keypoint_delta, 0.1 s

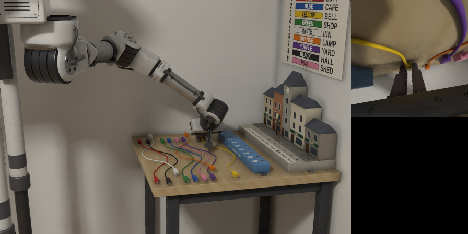R 93 502 1633, -18 61 77, -97 2 -24, 11. Base. Camera 517, 0 25 97, 100 0 0

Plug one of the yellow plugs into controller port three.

R503464505491512487512515490
